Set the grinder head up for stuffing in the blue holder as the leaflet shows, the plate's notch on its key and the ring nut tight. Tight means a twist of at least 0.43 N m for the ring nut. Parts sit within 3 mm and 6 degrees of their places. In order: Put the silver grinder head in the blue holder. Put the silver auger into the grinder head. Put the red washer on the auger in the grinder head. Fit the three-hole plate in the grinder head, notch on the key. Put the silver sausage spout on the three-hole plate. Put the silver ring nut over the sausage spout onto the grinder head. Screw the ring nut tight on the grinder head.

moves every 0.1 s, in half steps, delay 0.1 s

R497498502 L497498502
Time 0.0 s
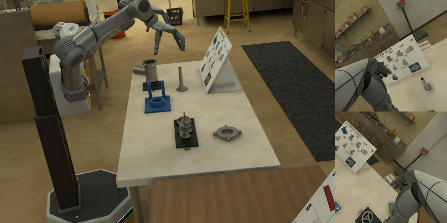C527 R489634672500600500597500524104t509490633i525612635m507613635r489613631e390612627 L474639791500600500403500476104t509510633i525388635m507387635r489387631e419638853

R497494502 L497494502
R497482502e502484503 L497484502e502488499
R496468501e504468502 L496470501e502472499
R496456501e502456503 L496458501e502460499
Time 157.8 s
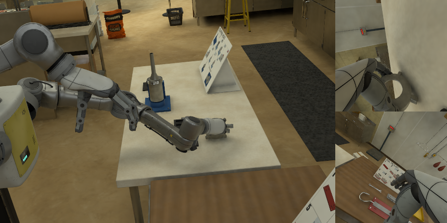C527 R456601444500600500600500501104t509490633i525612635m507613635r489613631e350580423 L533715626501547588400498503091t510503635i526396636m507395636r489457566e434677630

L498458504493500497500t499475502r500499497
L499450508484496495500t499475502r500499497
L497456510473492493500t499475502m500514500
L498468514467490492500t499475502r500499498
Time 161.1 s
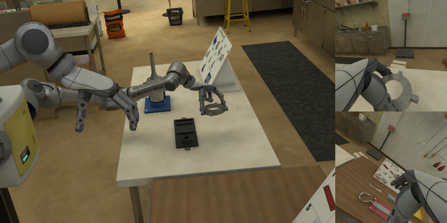C527 R456600444500600500600500501104t509490633i525612635m507613635r489613631e350580423 L533696640524588458413500451090t510504635i526397636m507397636r489453560e415684662

Lt496476502
Lt496476502
Lt496476502
Lt496476502
L490488510500496500500t496476502
L474474526500490500500t496476502
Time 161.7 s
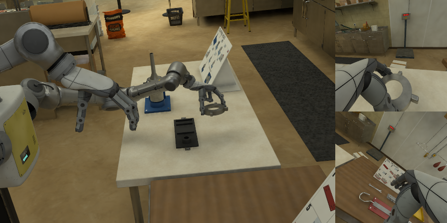C527 R456600444500600500600500501104t509490633i525612635m507613635r489613631e350580423 L533696639524588458413500451090t510504635i526397636m507397636r489453560e416684662

L458458545500484500500t496476502
L446446562501480502500t495476502
L437438570501478502500t495476502i498515502
L437436573501476502500t495476502e468476548
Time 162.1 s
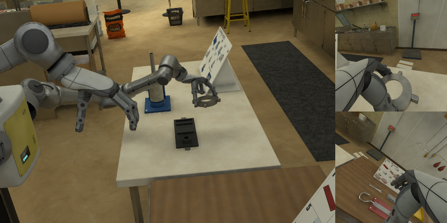C527 R456600444500600500600500501104t509490633i525612635m507613635r489613631e350580423 L524688650529588462420500440091t510504635i526397636m507397636r489453560e411683668

L438438572501476502500t495476501
L438438572501476504500t495476502i498516501
L437436570501476504500t495476502
L436436571502474503500t495476502
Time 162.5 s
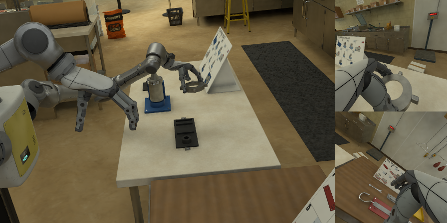C527 R456600444500600500600500501104t509490633i525612635m507613635r489613631e350580423 L512675665534588468432500427090t510504634i526398636m507397636r489453560e403679678

L436438571502474503500t495475502i498514501m501511499
L437436573502476503500t495475502
L437436570502476503500t495475502
L437436570502476503500t495475502
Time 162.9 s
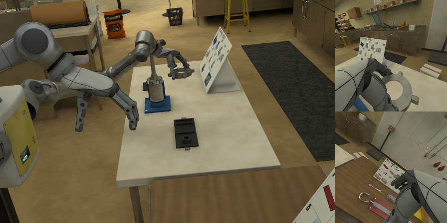C527 R456600444500600500600500501104t509490633i525612635m507613635r489613631e350580423 L499663680538589476446500416090t509505634i526398636m507398636r489453560e396673685

L437438570501476502500t495475502e473460527
L437438570501474502500t495475502e476456525
L436438571502474503500t495475502e472454526
L436444571502474503500t495475502e451436535
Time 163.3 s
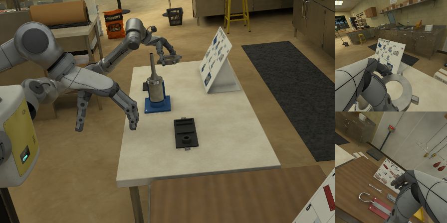C527 R456600444500600500600500501104t509490633i525612635m507613635r489613631e350580423 L486651695541590484462500407090t509505634i526398636m507398636r489453560e390665691

L434452575501474504500t495475502e431424541
L430460578500476503500t495475502e424420538
L431474575501476502500t495475502e425438530
L436490569501478502500t495475502e438464520
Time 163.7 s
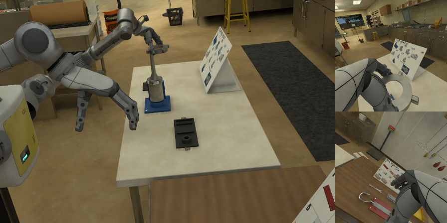C527 R456600444500600500600500501104t509490633i525612635m507613635r489613631e350579423 L472642712541591492480500402090t509505634i526398636m507398636r489453560e376651699

L453512551501484502500t495475502
L476534525501492502500t495475502
L492554506t495475502
L496568498t495475502
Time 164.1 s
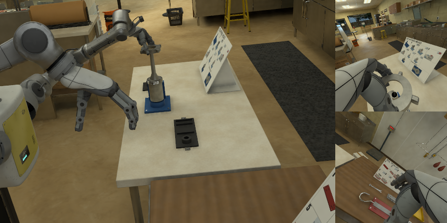C527 R456600444500600500600500501104t509490633i525612635m507613635r489613631e350579423 L465647721541591496489500401090t509505634i526398636m507398636r489453560e365648702

L496576498t495475502
L496580498t495475502
L496584498t495475502
L498582497t495475502e483544497
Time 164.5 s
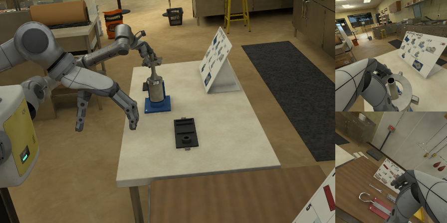C527 R456600444500600500600500501104t509490633i525612635m507613635r489613631e350579423 L464665722541591496490501401090t509505634i526398636m507398636r489453560e361658702

L498572497t495475502e488536497
L498552497t495475502e490526497
L495530496t495475502
L495510496t495475502
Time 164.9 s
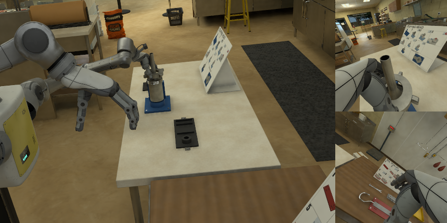C527 R456600444500600500600500501104t509490633i525612635m507613635r489613631e350579423 L465679721541591496490501401090t509505634i526398636m507398636r489453560e358667702

Lt495475502
Lt495475502
Lt495475502
Lt495475502
Lt495475502
L498494497t495475502
Lt495475502
Lt495475502
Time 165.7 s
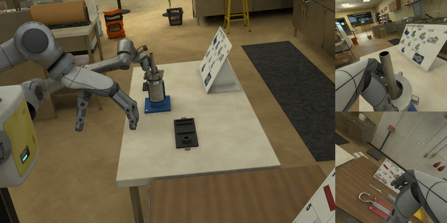C527 R456600444500600500600500501104t509490633i525612635m507613635r489613631e350580423 L464680721541591496490501401090t509505634i526398636m507398636r489453560e357668702

Lt495475502
Lt495475502i497514501
Lt495475502
L498498497t495475502
L498502497500500497500t495475502i498514501
L498504497t495475502
L496504498t495475502
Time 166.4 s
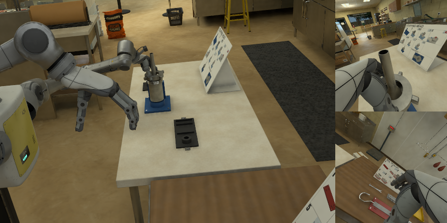C527 R456600444500600500600500501104t509490633i525612635m507613635r489613631e350580423 L465681721542591496490501401090t509505634i526398636m507398636r489453560e357668702

L496504498t494476502
L498504497t494476502
L498506497t494476502
L496506498t494475502
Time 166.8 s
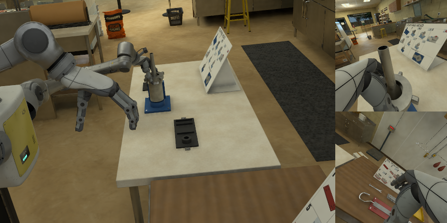C527 R456600444500600500600500501104t509490633i525612635m507613635r489613631e350580423 L465683721542591496490501401090t509505634i526398636m507398636r489453560e357669701

L497506500t494476502
L496504498t494476502
L496494498t494476502
Lt494476502
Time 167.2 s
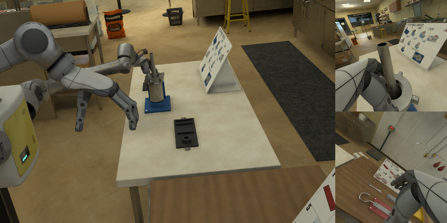C527 R456600444500600500600500501104t509490633i525612635m507613635r489613631e350579423 L465684721542591497490501401090t510504634i526398636m508397635r489453560e356670701

Lt494476502
Lt494476502
Lt494476502
Lt494476502
Lt494476502
L496494498500512500500t494476502
L497494500500526500500t494476502
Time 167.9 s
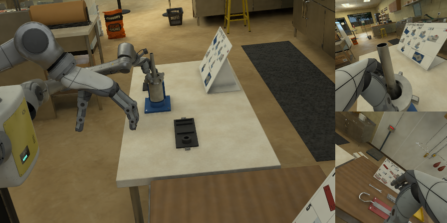C527 R456600444500600500600500501104t509490633i525612635m507613635r489613631e350580423 L465684721542591497490501401090t510505634i526398636m508398636r489453560e356670701

L497496500499534498500t494476502i498515501
L496496501500536497500t494476502
L498496501500538497500t494476502
L498496501500538500500t494476502
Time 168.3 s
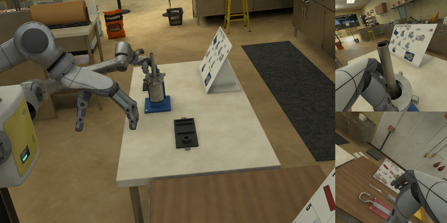C527 R456600444500600500600500501104t509490633i525612635m507613635r489613631e350580423 L465684721541591488468501405090t510504634i526398636m507397635r489453560e351670702

L497496500500538500500t494476502
L497496500500536500500t494477502
L498496501499536498500t494477502m501512500e490490503
L497496500500538500500t494477502
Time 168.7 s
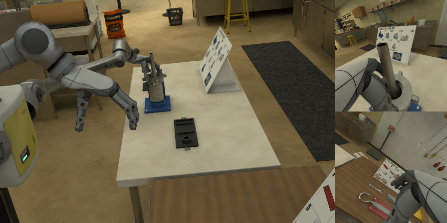C527 R456600444500600500600500501104t509490633i525612635m507613635r489613631e350580423 L465684721535591477444501417090t510504635i526398636m507397635r489453560e348669702

L497496500500538500500t494477502
L500496500500536500500t494477502
L500496500500536500500t494477502
L499496498500536500500t494477502
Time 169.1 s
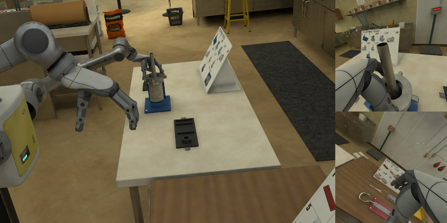C527 R456600444500600500600500501104t509490633i525612635m507613635r489613631e350580423 L465684721528591468423501436091t510504635i526398636m508397636r489453560e348666703

L499496498499536498500t494477502
L499496498499538498500t494477502
L499496498500538500500t494477502
L499496498500536500500t494477501
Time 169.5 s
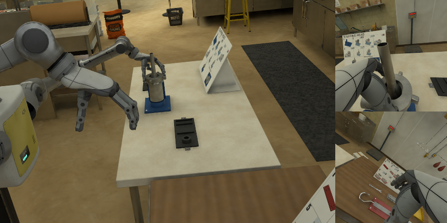C527 R456600444500600500600500501104t509490633i525612635m507613635r489613631e350580423 L465684721519590462409501459091t510504635i526398636m508397636r489453560e352665703

L499496498500524500500t494477501
Lt494478501i498516501
Lt494477502
Lt494477502
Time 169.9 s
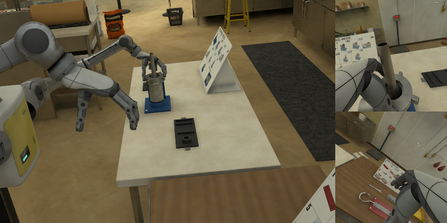C527 R456600444500600500600500501104t509490633i525612635m507613635r489613631e350580423 L465684721512590459403501475090t510504634i526398636m508397636r489453560e357664702

L495498496t494481502i498513501m500510500
Lt498492501i499505501m500504500
L496500498t500500499i500499500m500500501
Lt500501500m500499500
hold
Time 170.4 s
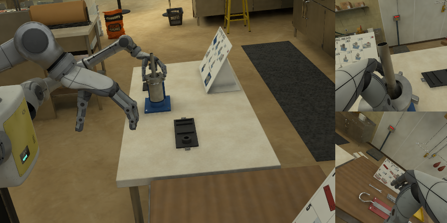C527 R456600444500600500600500501104t509490633i525612635m507613635r489613631e350580423 L465684721512590459403502475093t509505634i526396636m508396636r489453560e357664702

Lt500501500i500500501m500500499
L496496498t500501500i500499501m500499500
L496478498t500502500i499496500m500494500r500501502
L496456501t500503499i499495499m500491500r500502505
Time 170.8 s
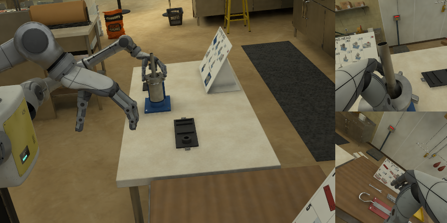C527 R456600444500600500600500501104t509490633i525612635m507613635r489613631e350580423 L465684721512590459403501475097t509507634i527393636m508394636r489453560e357664702

L490452527498500501500i499495498m499493499r500501506
L481460559i500497499m499498500r500501506
L481476566498502501500t500501500r500501505
L483486552498502501500m500501500r500502504
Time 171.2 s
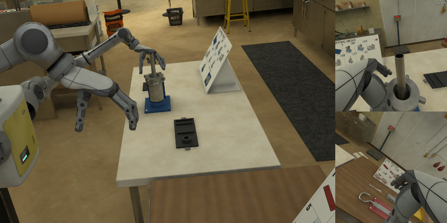C527 R456600444500600500600500501104t509490633i525612635m507613635r489613631e350580423 L463676730511590458403500475104t509510633i525390636m507387635r489455567e360659703

L490494527r500501503
L493496507
hold
L498496497
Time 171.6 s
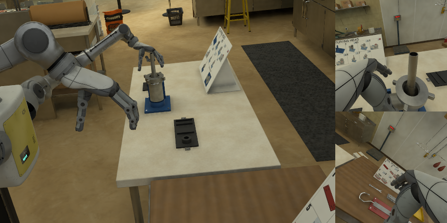C527 R456600444500600500600500501104t509490633i525612635m507613635r489613631e350580423 L461675735510590457403500476104t509510633i526389635m507388635r489456571e364656702

hold
hold
Lt501492502i500493497m500498500r500500501
Lt506459505i501481491m500486498r500501514
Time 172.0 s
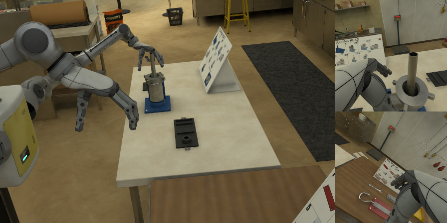C527 R456600444500600500600500501104t509490633i525612635m507613635r489613631e350579423 L461675735510590457403500476104t509510633i526389635m507387635r489456571e364656702

Lt513422494i503465479m499475495r497481546
Lt518405475i503461472m498461485r493429555
Lt515425467i502473478m498465481r492395525
Li501488488r495410492
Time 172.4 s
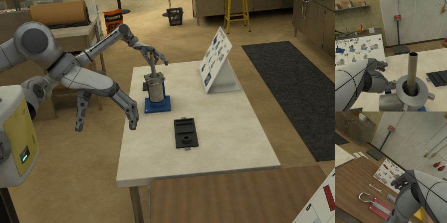C527 R456600444500600500600500501104t509490633i525612635m507613635r489613631e350580423 L461675735510590457403500476055t523425625i528355615m506354626r484417629e364656702

Li500495494m499490491
Lt501495494i498501501m499500500
Lt499508499i492529520m499531518r500512508
Lt496526496i490566528m500588513r503566518
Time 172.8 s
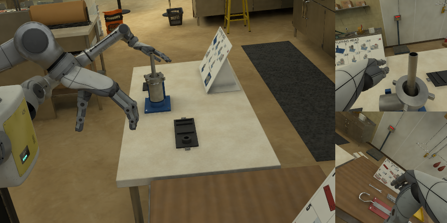C527 R456600444500600500600500501104t509490633i525612635m507613635r489613631e350580423 L461675735510590457403500476036t530398604i527352613m504340616r481349611e364656702

Lt494547487i493583519m502607472r507601487
Lt495542484i498567504m503577448r508588452
Lt497525484i501536498m502529454r505543445
Li501513497m501504482
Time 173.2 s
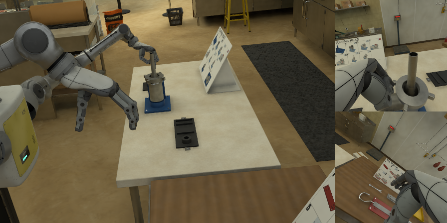C527 R456600444500600500600500501104t509490633i525612635m507613635r489613631e350580423 L461675735510590457403500476000t523444593i518437637m506451590r489455590e364656702

Lt500503497i500503499m500501495
Lt500502499i500505499r500500497
Lt500502499
Lt500501498
Lt500501497i500501500
hold
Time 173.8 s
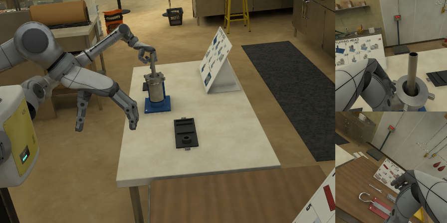C527 R456600444500600500600500501104t509490633i525612635m507613635r489613631e350580423 L461675735510590457403500476000t522452589i519448635m506453580r489457572e364656702

hold
L496500498508502501500
L495506496519506506500
L496516498526508508500
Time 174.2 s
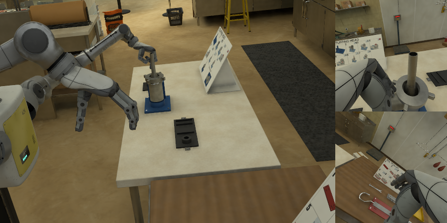C527 R456600444500600500600500501104t509490633i525612635m507613635r489613631e350580423 L461675735510591459403500477000t522452587i519449634m506453580r489457572e364656702

L499524498527508510500
L504526499518506511500
L512526499507504510500
L520520500500502510500
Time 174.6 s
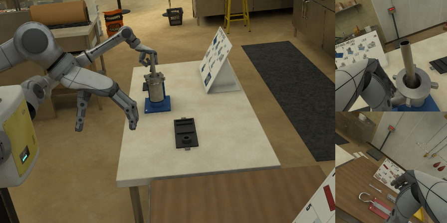C527 R456600444500600500600500501104t509490633i525612635m507613635r489613631e350579423 L461681736501597475402496481000t522452587i519449634m506453580r489457572e364656702

L527512500499502513500
L534502495501502519500
L542498489504502522500
L548496480509504523500
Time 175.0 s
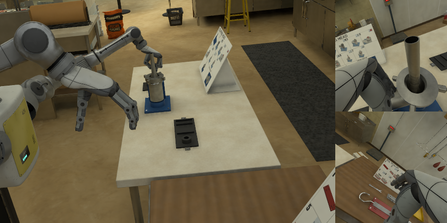C527 R456600444500600500600500501104t509490633i525612635m507613635r489613631e350579423 L466684736490596474402486483000t522452587i519449634m506453580r489457572e377655699

L549496472515504524500
L544496458521504522500
L538494447527506520500i500497501
L528496440531506515500
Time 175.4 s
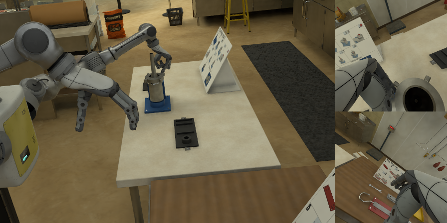C527 R457600444500600500600500501104t509490633i525612635m507613635r489613631e350580423 L476684732473595483406471484000t522452587i519450634m506453580r489457572e395650690

L516496434531506509500i499497501
L499498431533506501500i499497501
L485498432531504495500e444522528
L470500438528504487500
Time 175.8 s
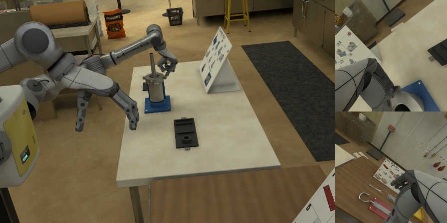C527 R456600444500600500600500501104t509490633i525612635m507613635r489613631e350580423 L480684720466594507407468480000t522452587i518447635m506453580r489457572e393654691

L457500445523506481500
L445498456517506475500i500502500
L438498469512506472500
L432498485506506471500
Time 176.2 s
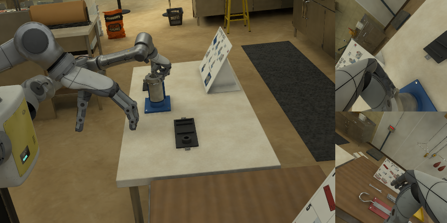C527 R456600444500600500600500501104t509490633i525612635m507613635r489613631e350580423 L473684709479594526403485479000t522452587i518445636m506453580r489457572e374656699

L432498495499506468500e383496523
L434498511490504470500i500503499e394546510
L436500527484504472500e406578499
L444500546480502475500i501504499
